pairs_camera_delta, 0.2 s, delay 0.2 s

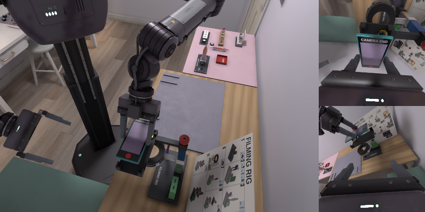R -304 107 615, 85 40 34, -31 91 -28, 110. L -70 92 605, -14 93 34, 96 22 -20, 70. Base. Camera 833, 3 -66 -75

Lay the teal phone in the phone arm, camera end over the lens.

R: position x=+0 y=+0 z=+0 rotation rx=-0.1 ry=+0.0 rz=+0.0 | L: position x=+3 y=+19 z=+11 rotation rx=-0.2 ry=-0.1 rz=-0.1 grip=-13 | base forward=+0 left=+0 turn_left=+0.0
